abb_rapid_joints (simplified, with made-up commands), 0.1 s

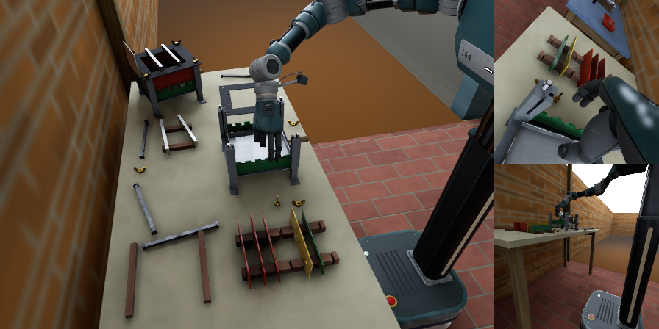R joints 71 47 -91 85 112 -47 -60, 551 -109 935, 3 4 -100, 15 99 4, 69, tips 15 5 125, 24 89 125, 6 89 125, -10 40 66, -22 39 60. Torso joints 800. Base. Camera 738 644 1594, -10 -72 -68, -98 18 -4
MoveAbsJ [71.0,47.0,-91.2,84.8,112.0,-47.1,-59.6], v10, fine, tool0;
g_MoveTo 68.6;
Set_thumb [14.9,5.2,124.6];
Set_index [24.2,88.9,125.5];
Set_middle [6.3,88.8,125.4];
Set_ring [-10.1,40.0,66.0];
Set_little [-21.6,39.4,59.5];
Set_torso [800.0];
Set_base [0.0,0.0,0.0];

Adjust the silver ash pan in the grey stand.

MoveAbsJ [72.5,51.7,-94.2,92.4,104.6,-40.1,-44.9], v400, fine, tool0;
g_MoveTo 89.3;
Set_thumb [14.9,-5.6,124.5];
Set_index [23.3,98.9,125.5];
Set_middle [6.2,99.1,125.3];
Set_ring [-10.2,40.0,66.2];
Set_little [-21.0,39.5,58.6];
Set_base [0.0,-0.1,0.0];
